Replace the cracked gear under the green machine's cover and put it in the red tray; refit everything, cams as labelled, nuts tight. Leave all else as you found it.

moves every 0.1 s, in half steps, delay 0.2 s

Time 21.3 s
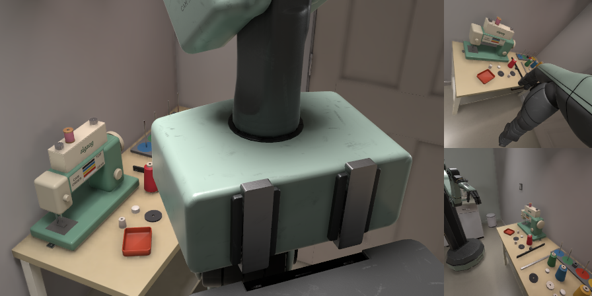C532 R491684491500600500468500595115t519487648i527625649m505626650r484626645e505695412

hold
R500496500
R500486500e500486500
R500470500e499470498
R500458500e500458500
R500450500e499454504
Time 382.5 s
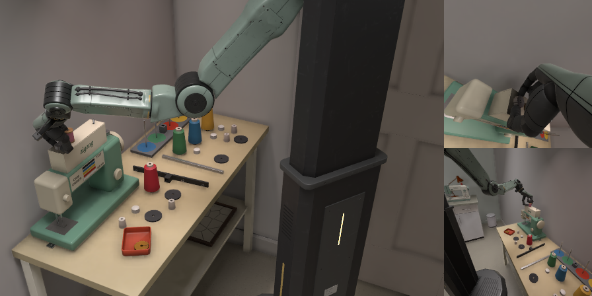C532 R381705569519595524422500563015t523532629i523579630m508553577r486551569e482652551

R502500501500474500500t500502500i500501500m500499506r500499505
R501498504500460500500i500498500m500499505
R501500502500450500500m500500503
R501500502500446500500
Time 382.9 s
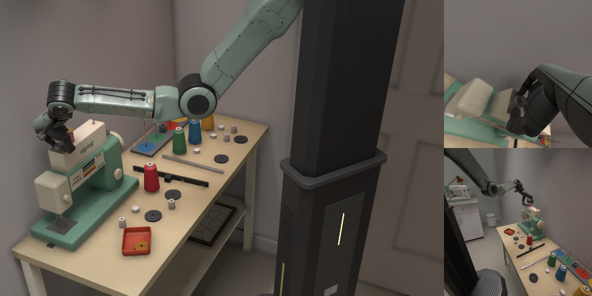C532 R381705569517595526417500555020t522530629i523584630m508553586r487548578e485655551

R501500502500446500500t500499500
R500500500498460501500t500503500i500497500
R501500502499482502500t500506500i501493500
Rt500510500i501495500
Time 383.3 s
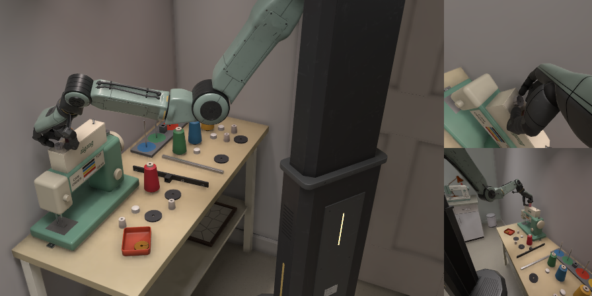C532 R381705570506595531402500518018t522530629i523582630m508552589r487548579e493661556

R500500500i501495500
Rt500497499i500499500
Rt501507495i501489495m500500498r500500498
Rt503517490i504480489m500500496r500500496
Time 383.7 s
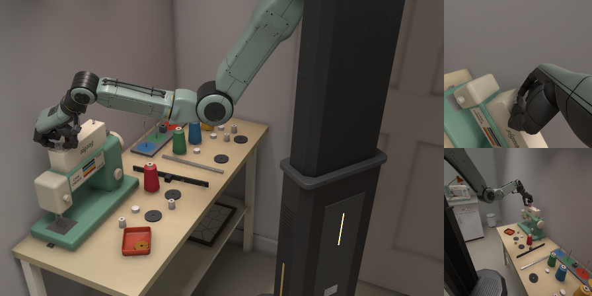C532 R381705570502595531400499510010t522536630i524577631m508553589r487548579e495662557

Rt503524487i505476485
R502498499500512500500t503523488i505478487m500500496r500500496
R501500498499532498500t502525487i504476486m500500496r500500497
R501498498499542498500m500500496r500500497
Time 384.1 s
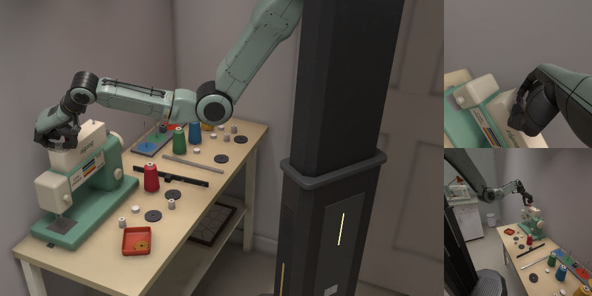C532 R381705570503595531401499510008t524536628i525575630m508553586r487548576e495662557

R502498499500546500500m500500496r500501497
R502498501500534500500t505525486m500500496r500501497
R502498499502516499500
Rt507524487i505477487m500500497r500501497
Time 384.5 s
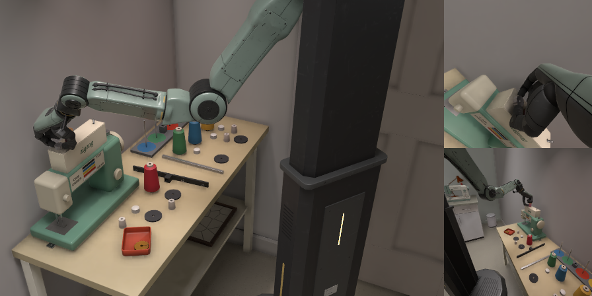C532 R381705570511595528407500538008t520537628i524574630m508553581r487548572e490659554

hold
Rt507523488m500501498r500501498
hold
R499498498499504498500t507522488i504478488r500502499
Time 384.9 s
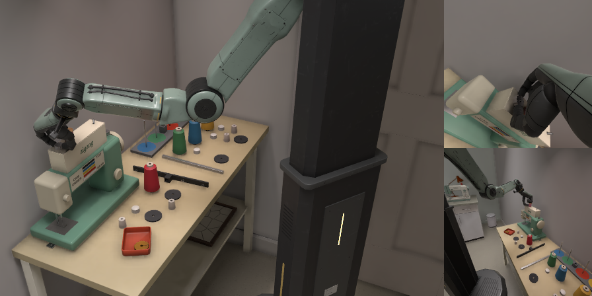C532 R381705570513595529410499544007t519537628i524574630m508553577r487550569e488657553

R499498498499518498500
R501498498500530500500i504479488
R501498496500526500500
R499498496500518500500t508521489i502480489
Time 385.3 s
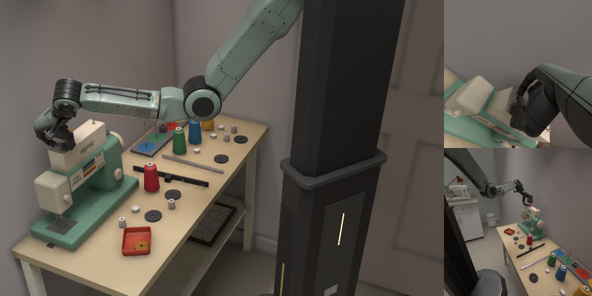C532 R382705570516595527414500551008t519537628i527574630m508554576r487552567e487656552

hold
Ri504482491
Rt507520490
Rt505519490i503483491
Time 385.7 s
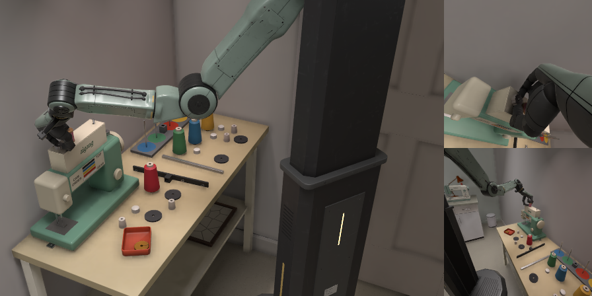C532 R382705571518595525420499560007t521537628i524573629m508554576r487552567e484654551

Rt503514494i496486493
Rt499505498i496494497
R494500487499500498500t500499500i501500500
R495500489499502498500i501501500
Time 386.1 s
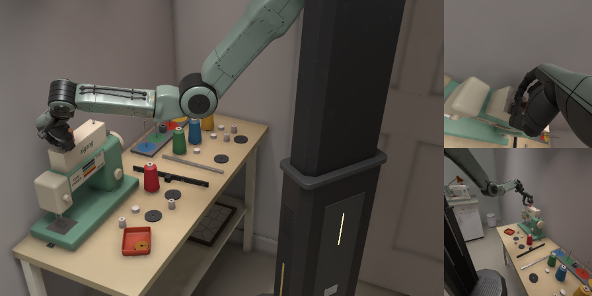C532 R382705571518595525421499561007t521537628i527573630m508554576r487552567e484654551

Rt501499499
Rt501499499i500500499
R498502494500500500500t502497499i501502499
R500502500t502492501i499507499m500499504r500498504
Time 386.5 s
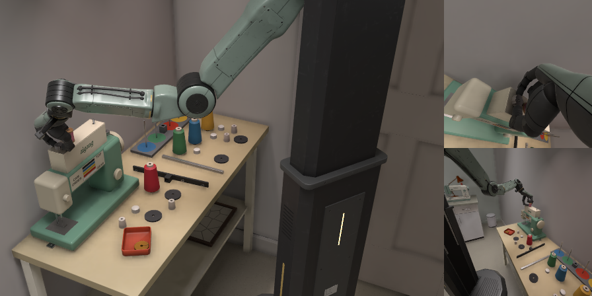C532 R382705570519595524421500562011t520535629i528576631m508554576r487552567e483653551

Rt502492500i498509500m500500507r500499506
Rt501496500i496507500m500500507r500499506
Rt500501500i497503501m500500507r500499507
Ri496500501m500499506r500499506
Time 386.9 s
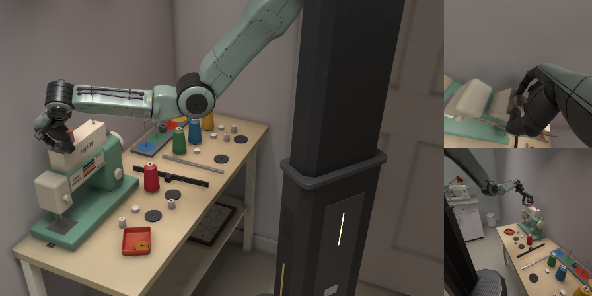C532 R382705569519595524421500562022t523527629i527583630m508553581r487551572e483653551

Ri498499501m500499505r500498505
R502500501m500500503r500499503
Ri499499500
hold
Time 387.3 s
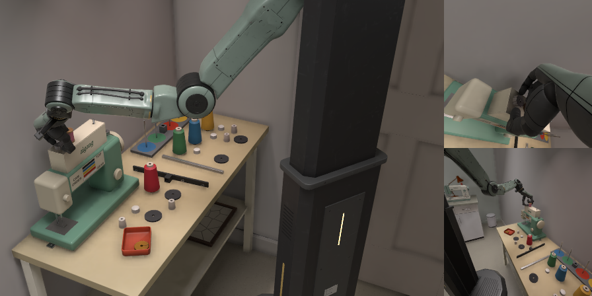C532 R382705569519595524421500562020t522529629i523584631m508552588r487549579e483653551

R499500498t500499500i499500500
R499486498t500498500i499502500
R499464498
R500452500i500502500
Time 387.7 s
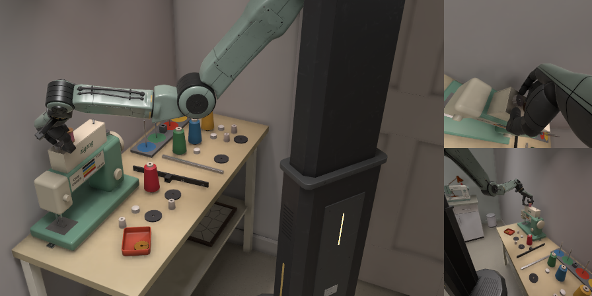C532 R382705570519595524421500562020t522529629i523584631m508553589r487549580e483653551

R500450500
R505454509500498500500
R511458524496492501500
R521472542492486502500
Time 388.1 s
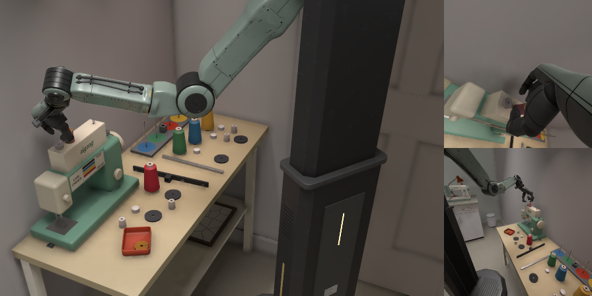C532 R382694570518595524421500561023t522527629i522586631m508553589r487549580e482653551

R528488560490480503500
R533498569489478503500
R532500572487478504500
R532500572487476504500
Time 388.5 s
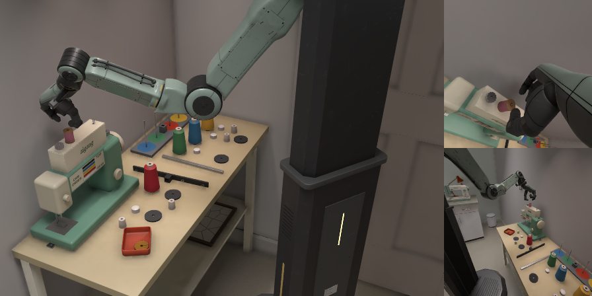C532 R387689580514597521414501551023t522527629i522586631m508553589r487549580e488657557

R531500570487476506500
R531500570489478505500
R533500569489478503500
R533500569487476504500
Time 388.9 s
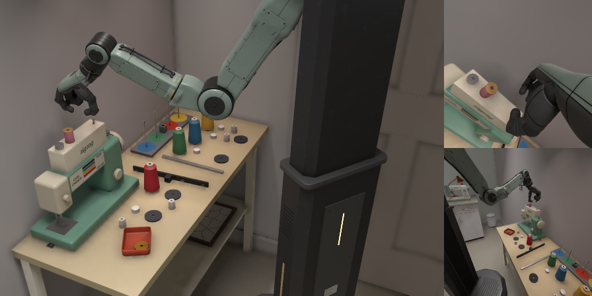C532 R393689595507599513406502534023t522527629i522586631m508553589r487549580e497663567

R532500572487476506500
R528506567489480505500
R525516557490482503500
R518530539492488502500
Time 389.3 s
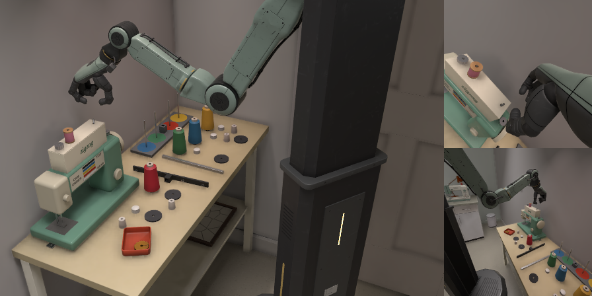C532 R400690611501600505401501516023t522527629i522586631m508553589r487549580e503665576

R507544517
R502554501
R502554499
R500554500
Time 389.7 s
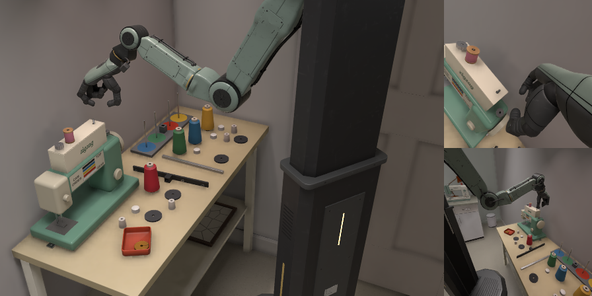C532 R403697617500600500400500509023t522527629i522586631m508553589r487549580e506665581

R500554500500500500500
R502554499
R500552500
R500538500
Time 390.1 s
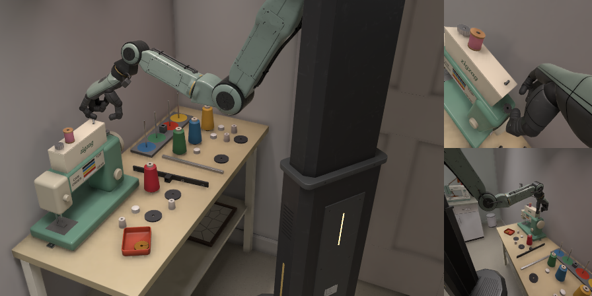C532 R403708617500600500400500509023t522527629i522586631m508553589r487549580e508666579

R500516500
hold
hold
hold
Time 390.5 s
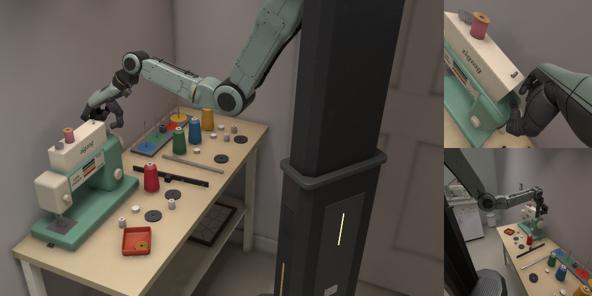C532 R403716617500600500400500509023t522527629i522586631m508553589r487549580e509667579

hold
R499498498
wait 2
R500502500
R502514501
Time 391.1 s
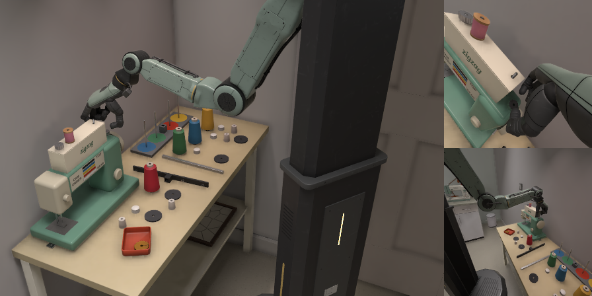C532 R403716617500600500400500509023t522527629i522586631m508553589r487549580e509667579

R504524501
R502530501
R501526502
R500516500
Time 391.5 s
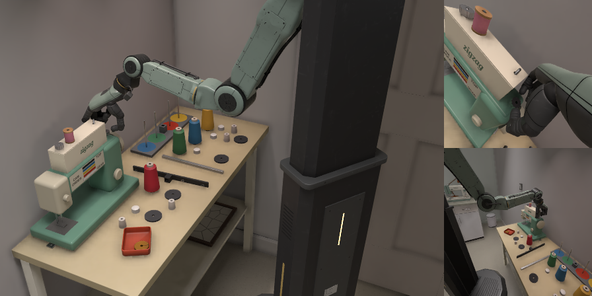C532 R404720617500600500400500509023t522527629i522586631m508553589r487549580e510667579

hold
hold
Rt500502500i500498500
Rt500506500i501495500
Rt500509500i501491500
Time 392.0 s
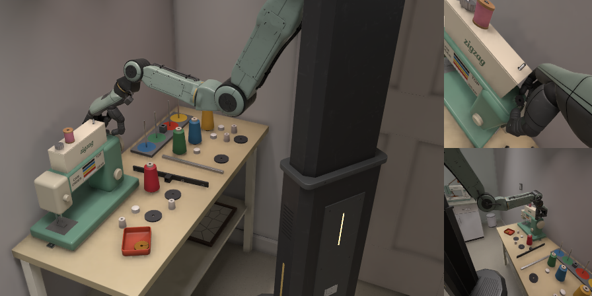C532 R404723617500600500400500509023t522527629i522586630m508553589r487549580e510667579

Rt500510500i501490500
Rt500500499i500499499
Rt500502498i500497498m500500497r500500497
Rt501505496i501494496m500500496r500500496
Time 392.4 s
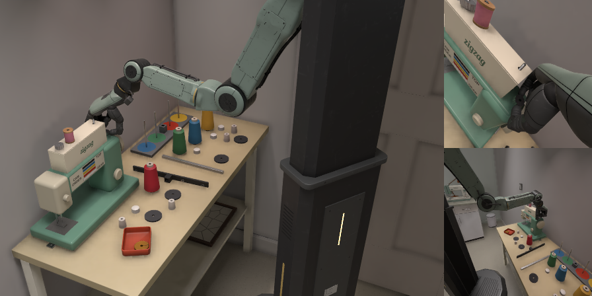C532 R404723617500600500400500509011t522535629i523578631m508553589r487549580e510667579

Rt501508497i502491497
Rt501509497i502491497m500500496r500500497
Rm500500496r500500497
Rr500500497
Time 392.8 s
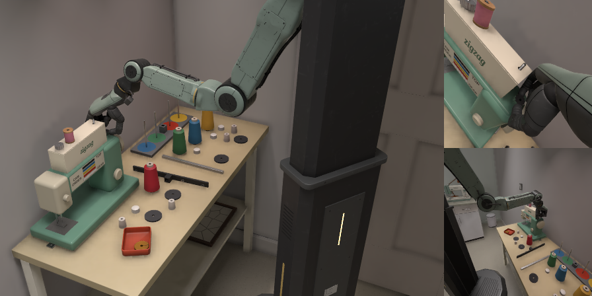C532 R404723617500600500400500509009t523536627i524576629m508553586r487549576e510667579

Rt501509497i501491497m500500496r500501497
Rm500500496r500501497
R500496500
R500476500m500500497r500501497
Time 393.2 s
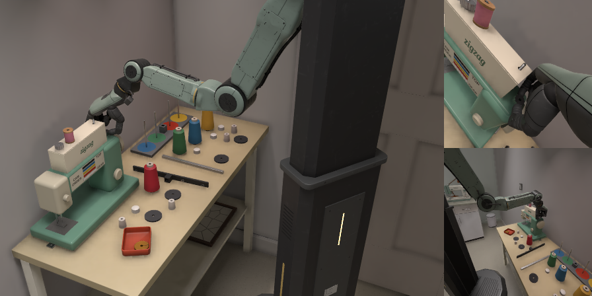C532 R404723617500600500400500509008t523537628i524576630m508553581r487549573e510667579

R500452500
R500442500m500501498r500501498
R500442500r500501498
R500444500
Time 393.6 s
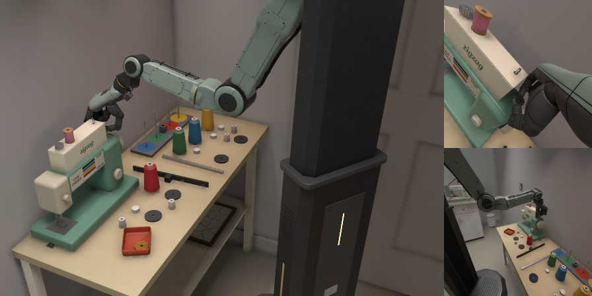C532 R404717617500600500400500509008t523537628i524576630m508553577r487550569e510667579

R500444500500498500500
R499448498500496500500
R496456495499492498500
R493474490499480498500
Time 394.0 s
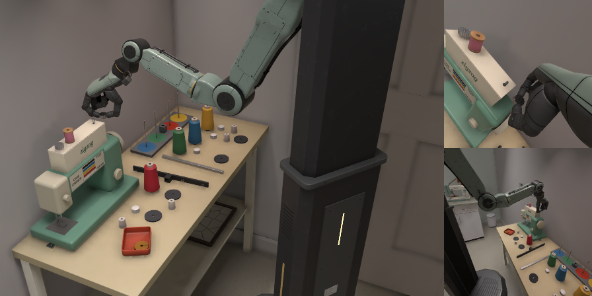C532 R404705617499600500400499509009t523537628i524576630m508554576r487551567e508666579

R489490484500468500500
R490498482500464500500
R490500480500464500500
R488500481498464499500
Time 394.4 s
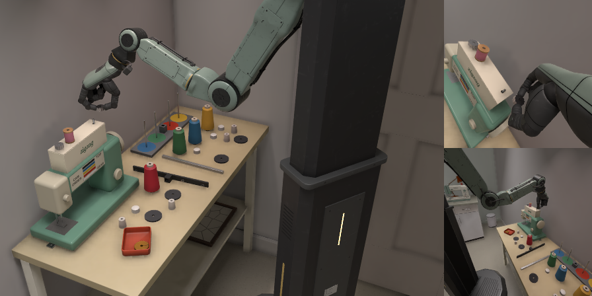C532 R402698615500600501400500494009t523537628i524576630m508554576r487551567e505664582

R490500480498464499500
R488498481500464500500
R490500480500464500500
R490506482498468501500
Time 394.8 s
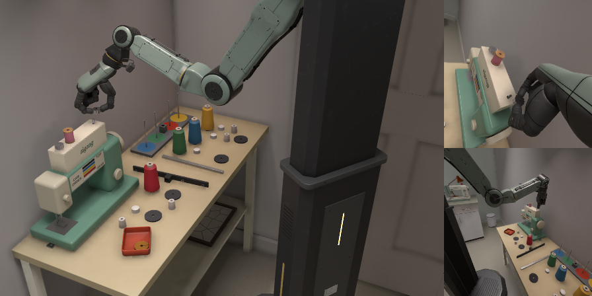C532 R400698611500600500406500466009t523537628i524576630m508554576r487551567e500661585

R494510487498474501500
R498506492500486500500
R499500498500496500500
hold
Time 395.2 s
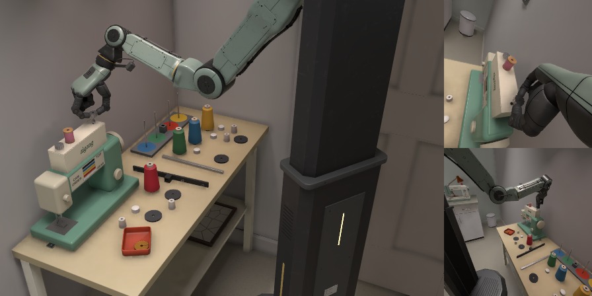C532 R398700607500600500417500444009t523537628i524576630m508554576r487551567e495657587

hold
R500502500
R498504501
R500506500
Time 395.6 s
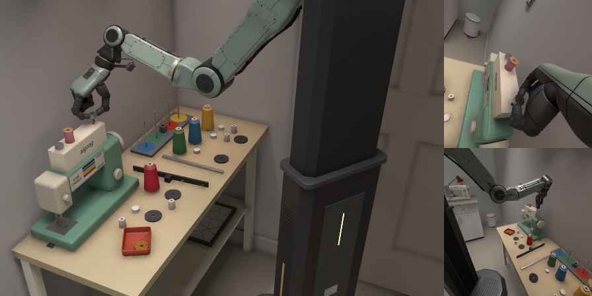C532 R398700606500600500418500442009t523537628i524576630m508554576r487551567e494657588

R500508500
R500510500
R500508500
hold
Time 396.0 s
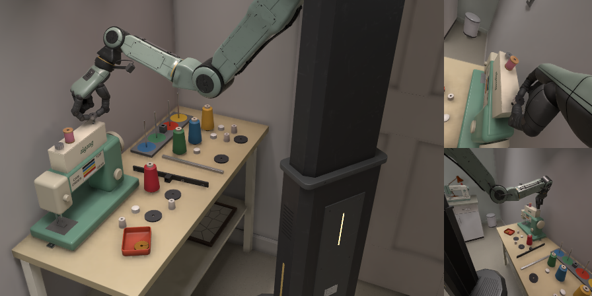C532 R398701606500600500418500443009t523537628i524576630m508554576r487551567e494657587

hold
hold
R500504500
R500508500
R502508499
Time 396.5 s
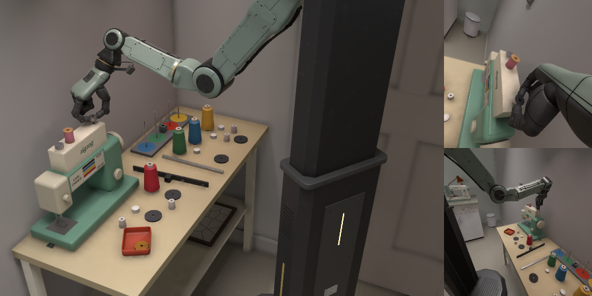C532 R397702606500600500418500443009t523537628i524576630m508554576r487551567e494657587

R502506499
R500504500
R500502500
hold
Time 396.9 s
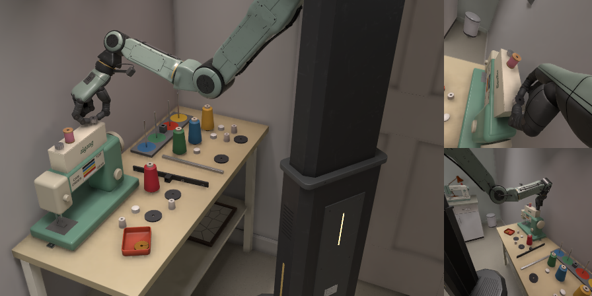C532 R398704606500600500418500443009t523537628i524576630m508554576r487551567e495657587

hold
R502498499500516500500
R502500499500532500500
R502500501500546500500
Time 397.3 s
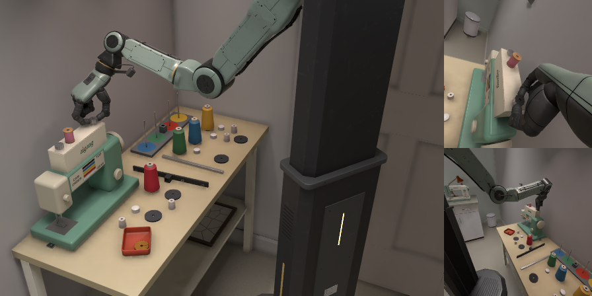C532 R397704606500600500418500443009t523537628i524576630m508554576r487551567e495657587

R502500501500554500500
R502500499502558499500
R502500499502560499500
R502500499501558502500
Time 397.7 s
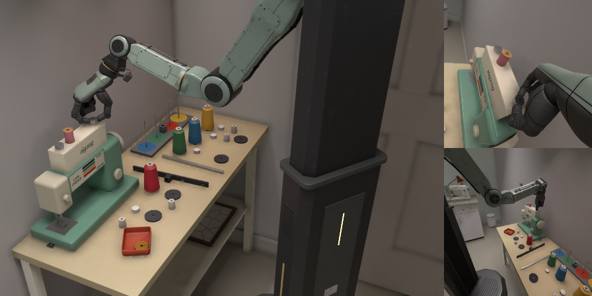C532 R398704606500600500404500472009t523537628i524576630m508554576r487551567e501662582

R502500499501558502500
R502498499502558499500
R502500499502554499500t501507498i501493497
R500500500500534500500t500502499i500497499
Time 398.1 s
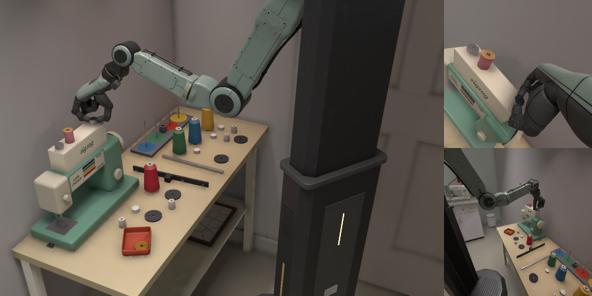C532 R398704606500600499402500517009t523537628i524575630m508554576r487551567e507666575

R500498500500514500500t500499500i500501500
R500500500
Rt500499500i500501500
Ri500501500
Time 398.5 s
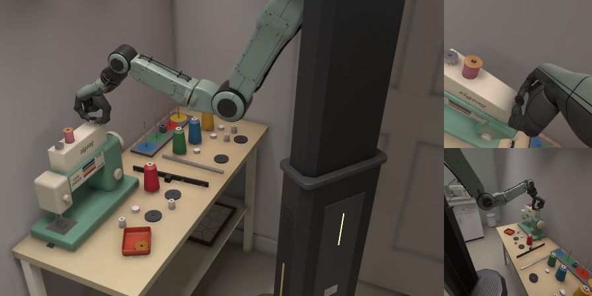C532 R398704606500600500410500543010t522536629i524576630m508554576r487551567e507667572

Rt500497500i499503500
Rt500495500i499505500
R507500494500498500500i500504500
R515500487t500498500i500502500m500499505r500498504
R519502494m500498508r500497507
